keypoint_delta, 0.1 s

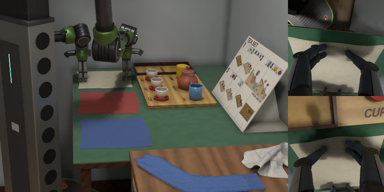R -76 745 2205, 0 100 -2, 15 -2 -99, 46, tips 0 -32 145, 12 31 147, -12 31 147. L -280 746 2171, 1 100 -1, -15 2 99, 46, tips 0 32 145, 12 -31 146, -12 -31 146. Base. Camera 763, 1 36 93, 100 -2 0

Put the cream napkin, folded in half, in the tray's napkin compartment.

R500502500500501503501500494t500499500i500500500m500500500 L500502501499501502500500493t500501501i500499500m500500500 B500500500
